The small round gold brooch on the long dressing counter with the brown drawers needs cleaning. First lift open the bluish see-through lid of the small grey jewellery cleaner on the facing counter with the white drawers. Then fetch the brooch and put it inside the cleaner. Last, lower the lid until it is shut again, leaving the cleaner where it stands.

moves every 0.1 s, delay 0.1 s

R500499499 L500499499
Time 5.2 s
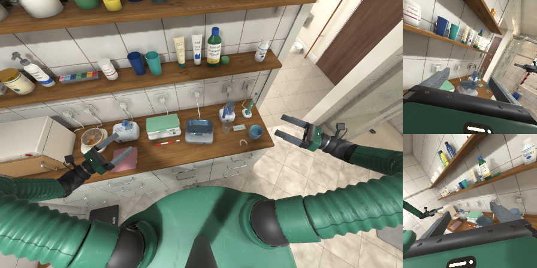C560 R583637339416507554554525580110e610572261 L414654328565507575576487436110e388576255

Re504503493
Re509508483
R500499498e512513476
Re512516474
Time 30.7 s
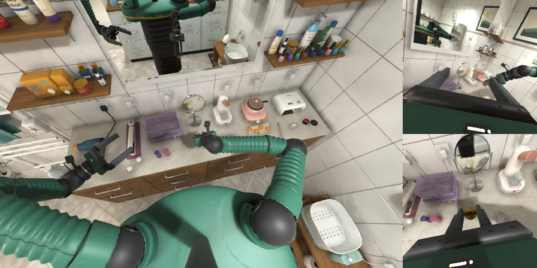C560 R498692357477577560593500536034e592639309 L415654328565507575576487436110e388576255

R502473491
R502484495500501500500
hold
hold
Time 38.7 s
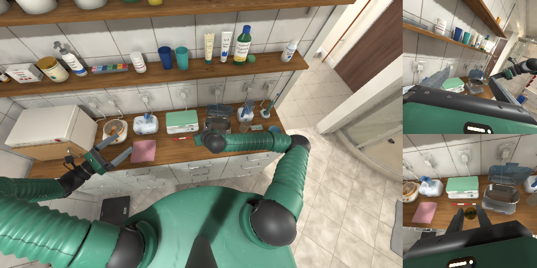C560 R498681353477577560594500535034e592634310 L414654327565507575576487436110e388576254

hold
hold
hold
hold
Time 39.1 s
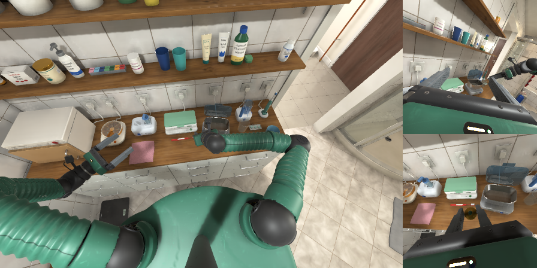C560 R499681353477577560594500535034e592634310 L415654328565507576576487436110e388576255

hold
hold
R507504507500503500500
R512511515500505500500
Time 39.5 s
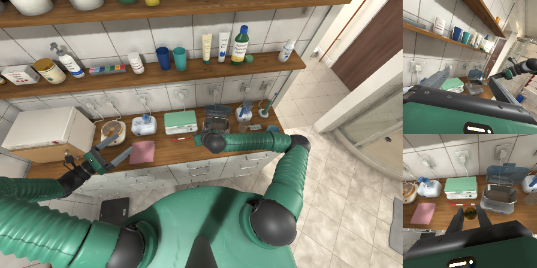C560 R499681353477577560594500535034e592634310 L415654328565507576576487436110e388576255

R517516521500507500500
R521519527500509500500
R524522532500511500500
R527525535500512500500
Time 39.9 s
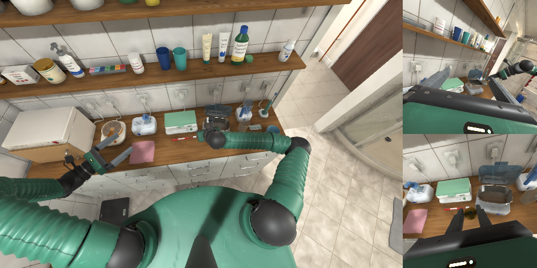C560 R505688362484577562597500525034e594636309 L415654328565507576576487436110e389576255

R528526536500513500500
R528527537500513500500
R527528536501513500500e493516499
R526530535501512500500
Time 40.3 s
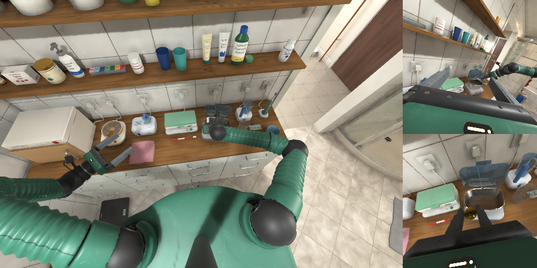C560 R516699378496578563600500507034e593641308 L415654328565507576576487436110e388576255

R523535532500510500500
R519539528500508500500
R512541522501505500500
R507541516501503501500
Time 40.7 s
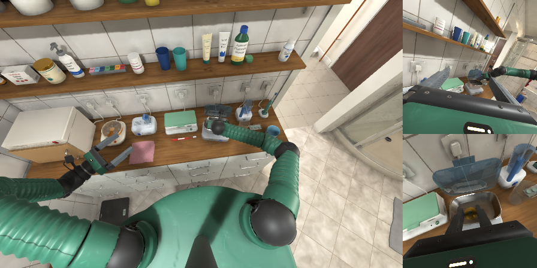C560 R526714392505578562600500492034e588647309 L415654328565507576576487436110e388576255

R504536511
R502530507
R501523504
R500517503
